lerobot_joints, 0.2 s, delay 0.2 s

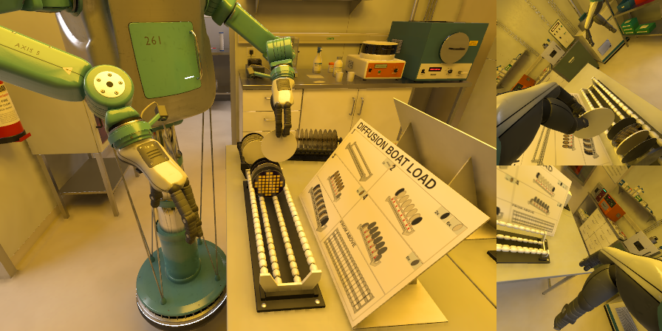R joints 85 56 -113 106 36 -48 79, 487 -274 213, 0 0 -100, 100 0 0, 96, tips 15 -12 123, 21 106 124, 4 106 125. L joints 40 40 -55 114 43 -61 16, 439 104 241, 8 -3 -100, -71 70 -8, 0, tips 15 -41 124, 21 -53 125, 4 -54 125. Torso joints 519. Base. Camera 818 -456 517, -57 65 -50, 75 66 1
{"right_j1.pos": 84.5, "right_j2.pos": 55.5, "right_j3.pos": -113.4, "right_j4.pos": 106.4, "right_j5.pos": 36.1, "right_j6.pos": -48.3, "right_j7.pos": 78.5, "right_grip.pos": 100, "right_thumb_x.pos": 15.0, "right_thumb_y.pos": -12.0, "right_thumb_z.pos": 123.1, "right_index_x.pos": 21.2, "right_index_y.pos": 105.6, "right_index_z.pos": 124.3, "right_middle_x.pos": 4.0, "right_middle_y.pos": 106.3, "right_middle_z.pos": 125.3, "left_j1.pos": 40.3, "left_j2.pos": 40.1, "left_j3.pos": -55.4, "left_j4.pos": 114.0, "left_j5.pos": 42.5, "left_j6.pos": -61.5, "left_j7.pos": 15.7, "left_grip.pos": 0, "left_thumb_x.pos": 14.6, "left_thumb_y.pos": -40.8, "left_thumb_z.pos": 124.2, "left_index_x.pos": 21.0, "left_index_y.pos": -52.9, "left_index_z.pos": 125.2, "left_middle_x.pos": 3.9, "left_middle_y.pos": -54.2, "left_middle_z.pos": 124.9, "t1.pos": 519.1, "forward.pos": 0.0, "left.pos": 0.0, "turn_left.pos": 0.0}

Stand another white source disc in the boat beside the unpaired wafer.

{"right_j1.pos": 84.5, "right_j2.pos": 55.5, "right_j3.pos": -113.4, "right_j4.pos": 106.4, "right_j5.pos": 36.1, "right_j6.pos": -48.3, "right_j7.pos": 78.6, "right_grip.pos": 100, "right_thumb_x.pos": 15.0, "right_thumb_y.pos": -12.0, "right_thumb_z.pos": 123.1, "right_index_x.pos": 21.2, "right_index_y.pos": 105.6, "right_index_z.pos": 124.3, "right_middle_x.pos": 4.0, "right_middle_y.pos": 106.3, "right_middle_z.pos": 125.3, "left_j1.pos": 35.5, "left_j2.pos": 30.7, "left_j3.pos": -61.8, "left_j4.pos": 107.7, "left_j5.pos": 22.9, "left_j6.pos": -59.3, "left_j7.pos": 19.5, "left_grip.pos": 0, "left_thumb_x.pos": 15.8, "left_thumb_y.pos": -50.2, "left_thumb_z.pos": 121.2, "left_index_x.pos": 20.6, "left_index_y.pos": -46.4, "left_index_z.pos": 122.7, "left_middle_x.pos": 3.9, "left_middle_y.pos": -50.2, "left_middle_z.pos": 122.9, "t1.pos": 519.0, "forward.pos": -0.1, "left.pos": 0.1, "turn_left.pos": 0.0}
